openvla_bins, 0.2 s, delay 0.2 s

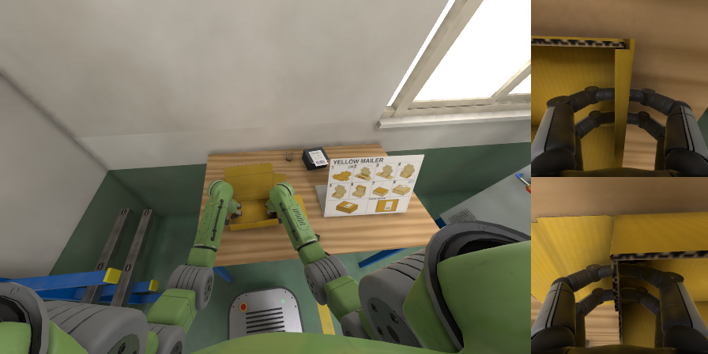R 53 166 905, -4 40 91, -99 10 -9, 0, tips 19 -8 130, 18 5 131, -18 7 129, -18 -7 129. L -175 186 877, -2 53 85, -99 11 -9, 5, tips 18 11 128, 18 -11 127, -18 -11 128, -18 11 128. Base. Head -7 53. Camera 827, 0 -60 -80

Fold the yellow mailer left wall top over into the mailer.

128 128 128 128 128 128 0 129 128 129 128 128 128 128 128 128 128 128 128 128 128 128 128 128 128 17 128 129 128 128 126 129 128 125 128 128 130 128 128 128 128 128 128
